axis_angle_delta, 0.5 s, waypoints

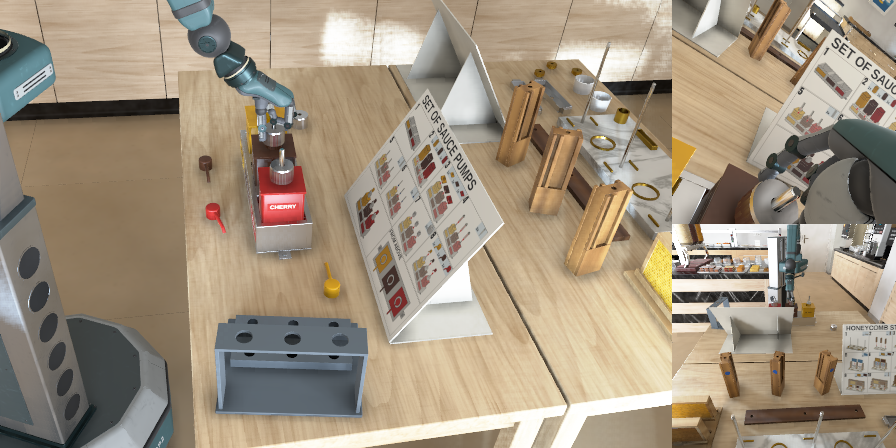R 243 -497 977, 8 2 -100, 21 -98 0, 13, tips -5 27 125, 35 67 125, 6 45 70. Base. Camera -874 -885 1723, 75 16 -64, 27 -96 7

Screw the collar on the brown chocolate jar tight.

position: 0.0 0.0 -0.1; rotation: 0.21 0.86 -0.46 0.1; gripper: 0.8; thumb: 1.4 0.3 -0.1; index: -1.2 -0.4 -0.2; middle: 0.0 0.0 0.0
base: 0.0 0.0 0.0
